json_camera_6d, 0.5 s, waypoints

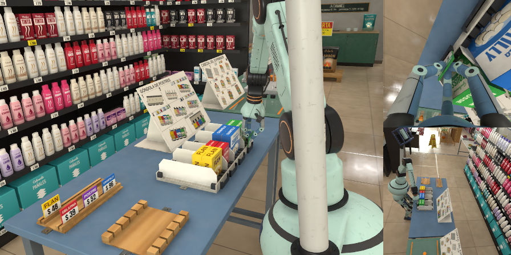R 240 31 1308, -1 89 45, -91 -20 37, 1, tips 0 -11 147, 6 5 146, -6 5 146. Base. Camera 565, -3 -94 -35
{"arm": {"position": [0.240, 0.031, 1.308], "rotation": [-0.422, 0.406, -0.810, -0.906, -0.202, 0.371], "gripper": 0.001, "thumb": [0.000, -0.011, 0.147], "index": [0.006, 0.005, 0.146], "middle": [-0.006, 0.005, 0.146]}, "base": [0.000, 0.000, 0.000]}

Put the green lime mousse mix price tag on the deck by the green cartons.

{"arm": {"position": [0.241, 0.043, 1.320], "rotation": [-0.428, 0.315, -0.847, -0.886, -0.331, 0.325], "gripper": 0.000, "thumb": [0.000, -0.001, 0.142], "index": [-0.004, -0.002, 0.140], "middle": [0.004, -0.002, 0.140]}, "base": [0.000, 0.000, 0.000]}
